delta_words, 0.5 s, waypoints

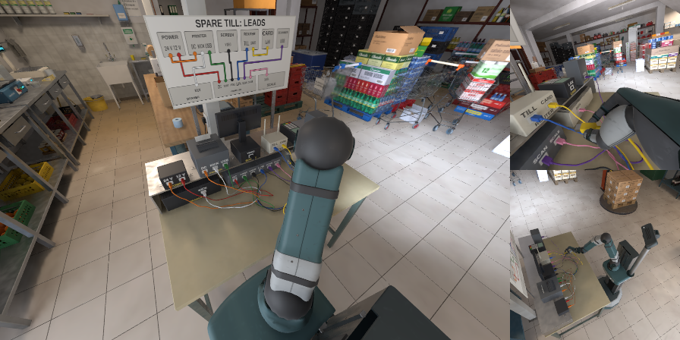R 201 565 672, -35 61 71, 88 -5 48, 0, tips 14 34 124, 17 58 125, 6 39 69. Base. Head -34 42. Camera 766, 0 67 74, 100 0 0

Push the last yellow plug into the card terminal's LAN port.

R right 102 away 62 cw 7t503523490i503478490m500500500 B500500500
